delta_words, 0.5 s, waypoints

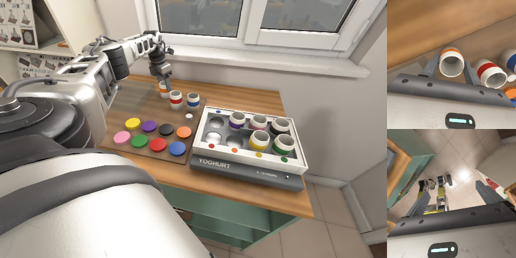R 395 164 -100, 0 100 0, 70 0 -72, 110. L -139 384 674, 9 99 7, 66 0 -75, 57. Base. Head 46 45. Camera 449, 0 71 70, 100 0 0

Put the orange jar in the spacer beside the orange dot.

R right 0 L up 16 near 1 close 13 B500500500
